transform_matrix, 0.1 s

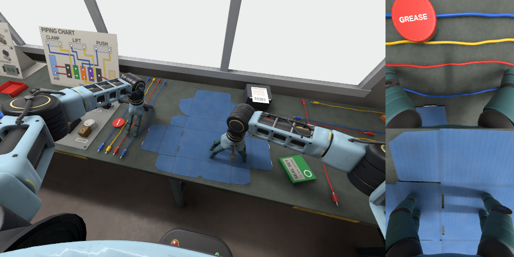R 460 -64 15, 1 0 -100, -6 100 0, 112, tips 18 -67 131, 19 65 131, -19 66 131, -19 -67 131. L 572 364 1, 1 13 -99, 100 -4 0, 112, tips 19 94 113, 19 -95 113, -19 -95 113, -19 93 113. Base. Head 11 52. Camera 127 16 579, 61 12 -79, 20 -98 0
right matrix: -0.998 -0.056 0.010 0.460 -0.056 0.998 0.004 -0.064 -0.011 0.003 -1.000 0.015; gripper: 0.112; thumb: 0.018 -0.067 0.131; index: 0.019 0.065 0.131; middle: -0.019 0.066 0.131; ring: -0.019 -0.067 0.131
left matrix: 0.037 0.999 0.007 0.572 0.990 -0.037 0.135 0.364 0.135 0.002 -0.991 0.001; gripper: 0.112; thumb: 0.019 0.094 0.113; index: 0.019 -0.095 0.113; middle: -0.019 -0.095 0.113; ring: -0.019 0.093 0.113
base: 0.000 0.000 0.000
head: 0.196 0.900

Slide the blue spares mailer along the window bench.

right matrix: -0.998 -0.056 0.001 0.457 -0.056 0.998 0.001 -0.065 -0.001 0.001 -1.000 0.010; thumb: 0.019 -0.065 0.132; index: 0.019 0.063 0.133; middle: -0.019 0.064 0.132; ring: -0.019 -0.065 0.132
left matrix: 0.037 0.999 0.006 0.572 0.990 -0.037 0.137 0.364 0.137 0.001 -0.991 -0.001; thumb: 0.019 0.095 0.112; index: 0.019 -0.095 0.112; middle: -0.019 -0.096 0.111
